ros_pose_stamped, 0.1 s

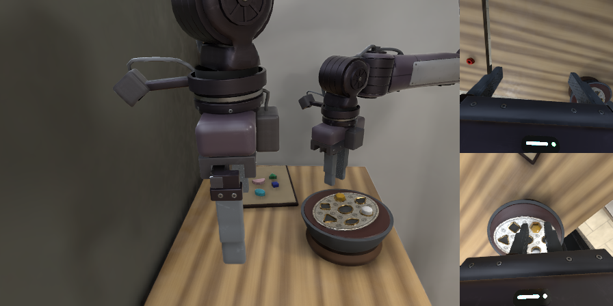R 307 -109 127, 0 0 -100, -73 -68 0, 25. L 486 194 259, 0 0 -100, 0 -100 0, 110. Base. Camera 458 473 461, 10 -90 -42, -99 -8 -7
right_pose: {position: {x: 0.3069, y: -0.1088, z: 0.1268}, orientation: {x: 0.916, y: -0.401, z: -0.001, w: 0.001}}
right_gripper: {position: 0.0250}
left_pose: {position: {x: 0.4858, y: 0.1943, z: 0.2592}, orientation: {x: 1.000, y: 0.000, z: -0.001, w: 0.001}}
left_gripper: {position: 0.1100}
base: {forward: 0.0000, left: 0.0000, turn_left: 0.000}

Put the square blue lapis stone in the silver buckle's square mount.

right_pose: {position: {x: 0.3404, y: -0.1516, z: 0.1193}, orientation: {x: 0.896, y: -0.444, z: -0.002, w: 0.001}}
left_pose: {position: {x: 0.4861, y: 0.1942, z: 0.2588}, orientation: {x: 1.000, y: 0.000, z: -0.001, w: 0.000}}
base: {forward: 0.0001, left: 0.0001, turn_left: 0.000}
